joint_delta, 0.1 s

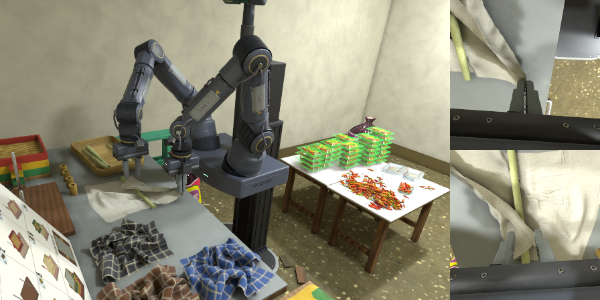R joints -23 50 12 86 -31 60 -41, 479 25 853, 0 0 -100, 100 5 0, 30. L joints -4 24 8 126 -37 40 -50, 355 157 828, -1 0 -100, -100 5 1, 2. Torso joints 446. Base. Camera 836 997 1390, -57 -72 -39, -80 59 7

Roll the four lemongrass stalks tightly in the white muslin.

R470527502468505510525500 L500500500500500500500501 B500500500
